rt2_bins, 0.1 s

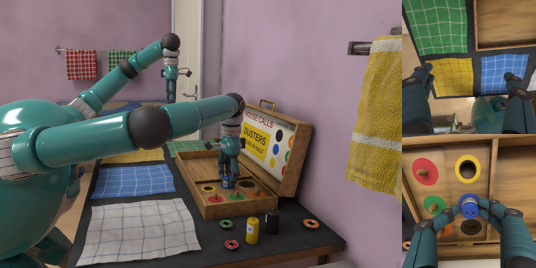R 636 -115 57, 0 1 -100, -13 99 1, 33, tips 0 -26 146, 12 25 147, -12 24 147. L 468 241 247, 0 0 -100, 0 -100 0, 126, tips 0 75 145, 12 -74 147, -12 -74 147. Base. Camera 445 -901 413, 12 96 -25, 99 -12 2

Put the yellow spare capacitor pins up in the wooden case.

0 128 128 132 128 128 128 188 128 128 128 128 128 128 128 128 128 128 128 128 128 128 128 0 128 128 128 128 128 128 128 128 128 128 128 128
